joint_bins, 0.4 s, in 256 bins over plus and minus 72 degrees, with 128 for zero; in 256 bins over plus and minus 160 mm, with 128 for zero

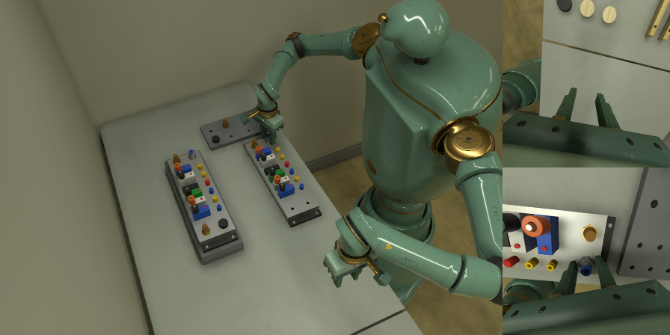R joints 56 57 -60 119 105 -115 68, 415 -267 849, 0 0 -100, 43 -90 0, 34. L joints 78 73 -61 116 132 -125 2, 424 367 982, 0 0 -100, 99 11 0, 36. Torso joints 291. Camera 722 759 1920, -15 -64 -75, -96 28 -5

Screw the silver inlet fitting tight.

124 127 132 128 128 125 54 78 128 128 128 128 128 128 128 83 128
